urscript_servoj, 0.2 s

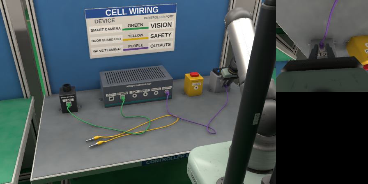R joints 7 50 -26 94 68 31 -78, 642 -243 864, 43 0 -90, 0 100 0, 28. Torso joints 539. Base. Camera -516 529 1558, 85 -19 -49, -23 -97 -1
servoj([0.1272, 0.8785, -0.4558, 1.6354, 1.1821, 0.5352, -1.3644])
rq_move(190)
set_torso([0.539])
set_base([0.000, 0.000, 0.0000])

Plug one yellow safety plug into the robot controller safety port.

servoj([0.1082, 0.8543, -0.4846, 1.6610, 1.1890, 0.5512, -1.3720])
set_base([0.000, 0.000, -0.0005])
